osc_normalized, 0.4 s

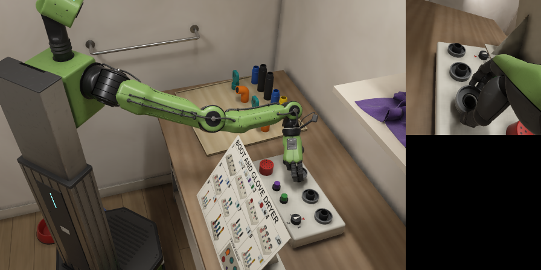R 318 -760 97, 6 -23 -97, -95 -30 1, 52, tips 15 13 124, 24 79 125, 6 79 125, -10 43 56. Base. Camera -720 -998 1187, 63 39 -67, 51 -86 -2

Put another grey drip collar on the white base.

[-0.001, 0.003, -0.124, -0.009, 0.005, 0.036, 0.23, 0.000, 0.000, 0.000, 0.000, 0.000, 0.000, 0.000, 0.000, 0.000, 0.000, 0.000, 0.000, 0.000, 0.000, 0.000]
